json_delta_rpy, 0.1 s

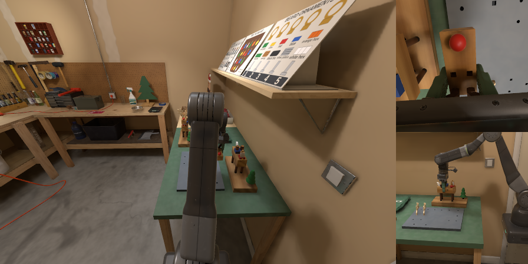R 607 -141 188, 0 0 -100, -1 100 0, 42. Base. Camera -77 -2 693, 88 -2 -47, -2 -100 0

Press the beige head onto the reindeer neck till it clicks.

{"arm": {"position": {"x": -6.4, "y": -16.0, "z": 14.0}, "rotation": {"roll": 0.1, "pitch": 0.0, "yaw": -0.2}, "grip": 0.01}}
